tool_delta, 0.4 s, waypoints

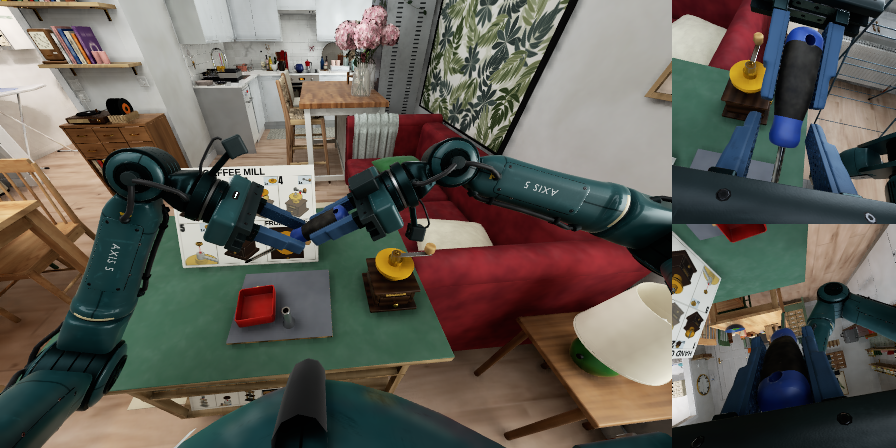R -27 237 271, -87 49 -9, 10 0 -100, 33. L -65 249 269, 82 57 8, 9 0 -100, 42. Base. Head -6 40. Camera 1408, 0 64 77, 100 0 0

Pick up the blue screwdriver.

R500500499500501500467 L501500497500500500508 B500500500 E499500
